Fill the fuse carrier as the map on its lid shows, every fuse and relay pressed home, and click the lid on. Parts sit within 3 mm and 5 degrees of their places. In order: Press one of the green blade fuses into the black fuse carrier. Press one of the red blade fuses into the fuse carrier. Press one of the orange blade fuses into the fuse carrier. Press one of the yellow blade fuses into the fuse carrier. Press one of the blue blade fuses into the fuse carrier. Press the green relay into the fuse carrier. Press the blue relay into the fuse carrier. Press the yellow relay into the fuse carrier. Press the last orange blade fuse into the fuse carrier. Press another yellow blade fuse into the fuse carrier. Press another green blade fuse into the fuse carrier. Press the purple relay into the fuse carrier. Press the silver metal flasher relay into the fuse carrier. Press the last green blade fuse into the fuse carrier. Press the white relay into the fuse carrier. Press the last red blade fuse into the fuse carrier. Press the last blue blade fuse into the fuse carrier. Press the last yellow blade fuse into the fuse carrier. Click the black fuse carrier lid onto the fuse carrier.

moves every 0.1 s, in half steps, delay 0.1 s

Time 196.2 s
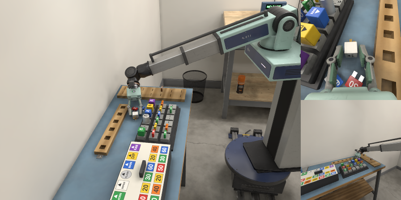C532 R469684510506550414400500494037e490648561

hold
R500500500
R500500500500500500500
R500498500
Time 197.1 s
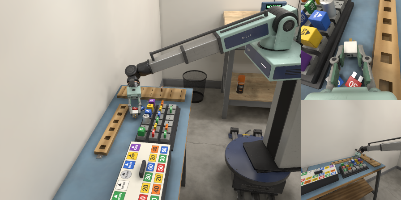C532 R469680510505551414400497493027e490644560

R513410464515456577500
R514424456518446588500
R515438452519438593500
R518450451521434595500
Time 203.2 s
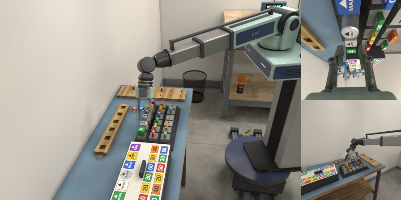C532 R481662474489586450598500479034e511613512

R479444571521512490500
R472460602528518486500
R466480628537522482500
R461498641539524480500
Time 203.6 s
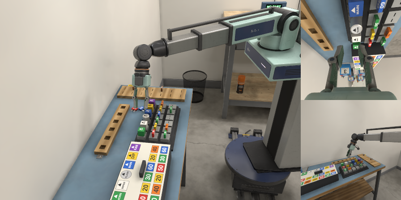C532 R477653488491592462596497471034e506600518

R460518645541524483500
R460534645542526485500
R464554637540524487500
R467572624538522488500
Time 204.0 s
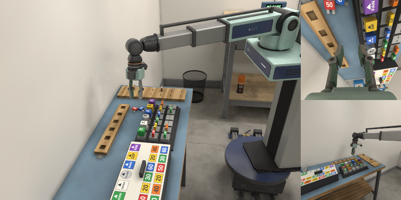C532 R471657511496599485591497458034e497600527

R473588596531518491500
R482592570522514495500
R489576538513508497500
R495556519
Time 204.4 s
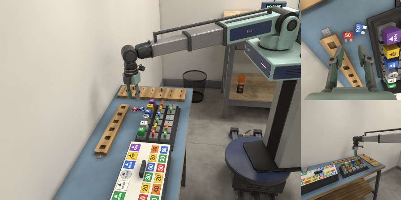C532 R467671524500600498586499450034e492612531

R498532508
R499516504502500500500
hold
hold
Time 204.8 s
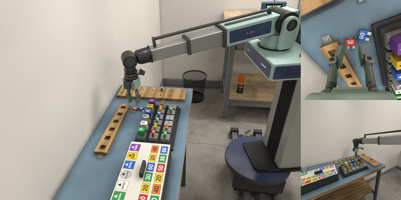C532 R467675525500600500586500449034e491615531

hold
R500508498500498500466
R500516498
R500530498
R500540498500496500500
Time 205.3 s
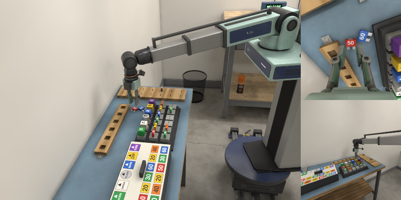C532 R467677525500600500587500450001e491617531

R500540500
R500532500
R500524500
R500518500
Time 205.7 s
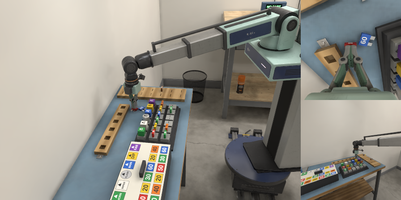C532 R467682525500600500587500452000e491622531

R500514500500506500500
R499508498500510500500
R499504498500516498500
R499504498500520498500
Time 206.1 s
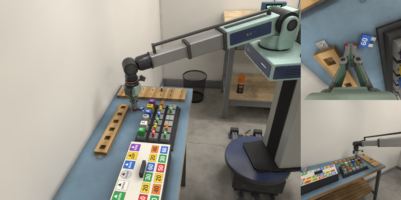C532 R467683525500600500585500448000e491623531

R499506496500526500500
R499506496500530500500
R499506496500534500500
R499506498500536500500
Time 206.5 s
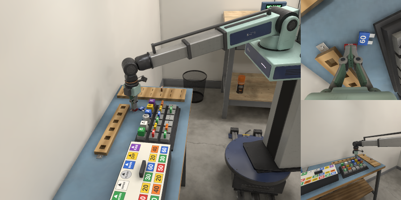C532 R467683524500600500577500436000e491623530

R500506500500538500500
R500506500500538500500
R500506500500538500500
R500506500500538500500
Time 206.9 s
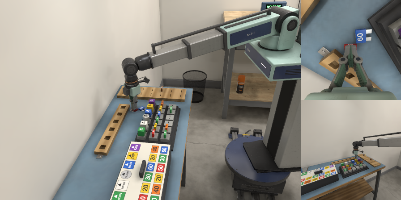C532 R467683524500600500562500422000e491623530

R500506500500534500500
R500506500500530500500
R500506500500526500500
R500506500500522498500
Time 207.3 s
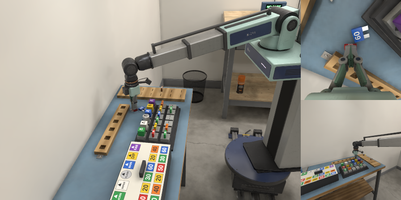C532 R467683524500600500548500412000e491623530

hold
R500504500
R500498500
R500492500500502500500
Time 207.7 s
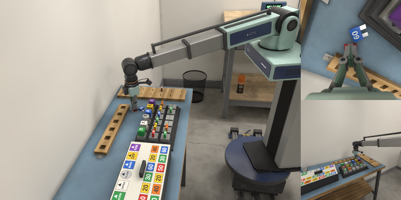C532 R467683524500600500543500410000e491623530

R500480500
R500470500
R500468500
R500472500
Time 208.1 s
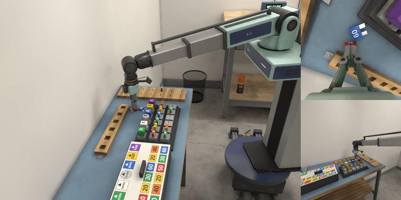C532 R467680524500600500542500409000e491620530

R500482500
hold
hold
hold
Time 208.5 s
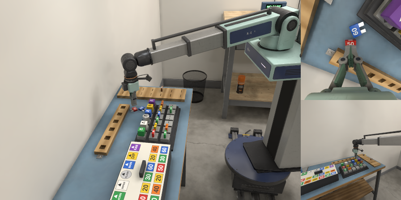C532 R467678524500600500542500409000e491618530

R500488500500500502500
R500478500499500504538
R506474501497500512500
R509482504494500517500
R511500505
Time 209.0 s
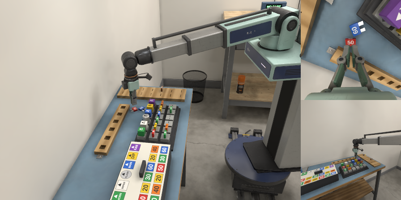C532 R467675524497600499542501409025e494615531

R507514504
R503516503497498503500
hold
hold
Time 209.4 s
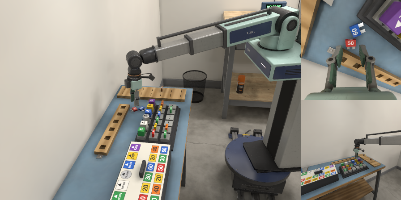C532 R468676525492600497542500409038e497616533

R500502500500500500500
hold
hold
R500508500
R500516500
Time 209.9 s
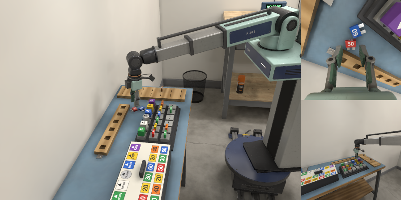C532 R468676525492600497542500409038e497617533

R500528500
R500536502500502498500
R500538502
R500534502
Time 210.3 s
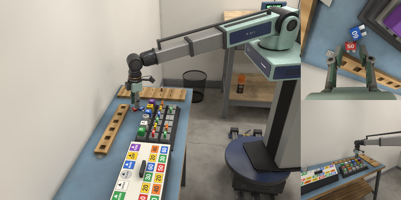C532 R468681525492600497542500409038e497621533

R500526500500500500500
R500518500
R500510500
R500504500500500500462
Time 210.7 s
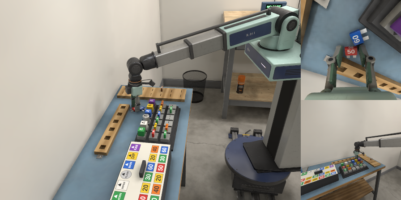C532 R468685525493600497542500409038e497624533

hold
hold
hold
hold
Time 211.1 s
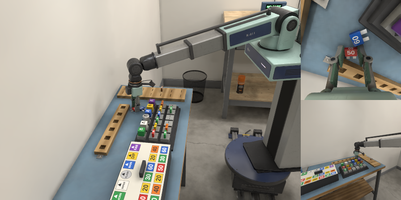C532 R468685525493600497542500409028e497624533

hold
R500498500
R500486500500500502500
R502470499501498504500
R508440494506492512500
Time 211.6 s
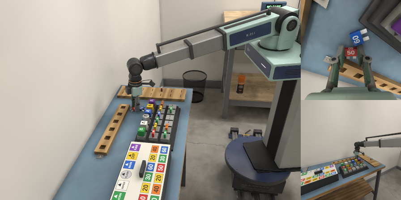C532 R468683525492600497542500409028e497623533

R516416485514482518500
R529404474527466525500
R541404464543454528500
R551420458555444529500
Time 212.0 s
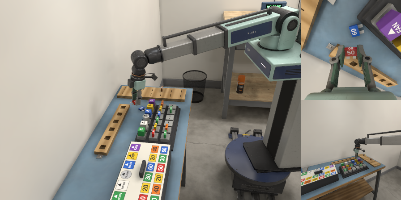C532 R471672523482598504551512415028e503614529

R554432453561438529500
R556446452566436526500
R556456452569434522500
R556464452569436520500
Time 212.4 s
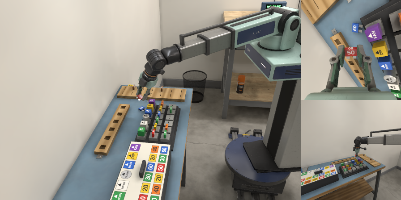C532 R480661516462589526571546446028e522608513

R556472452572436519500
R556478452574436517500
R558482452576438516500
R558486452579438514500
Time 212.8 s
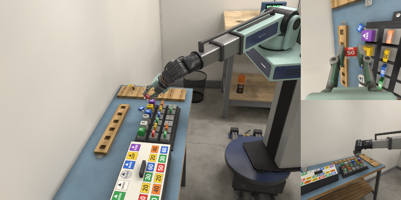C532 R489656508441570541575566496028e541612500

R558492454579440514500
R556498454581442513500
R556502454581444513500
R556508454584444511500
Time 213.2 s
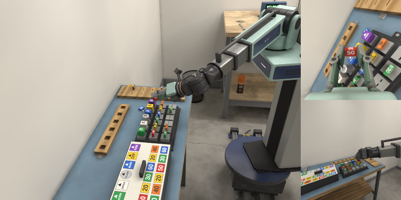C532 R498655501422545544563561548028e559622492

R556514455586446512500
R555524457586448512500
R553534457584452511500
R547546464574458507500
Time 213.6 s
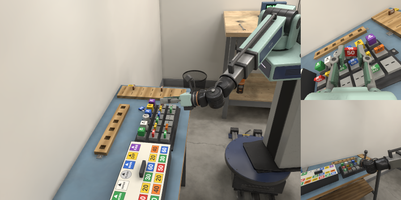C532 R507658494408521534539532586028e574635491

R538554470561466504500
R523552481541478501500
R512544491525488500500
R505528497511496498500
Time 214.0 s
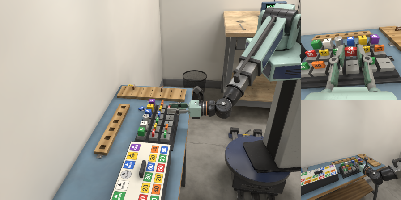C532 R513666489403508521521502598028e584650494

R502516500
hold
hold
hold
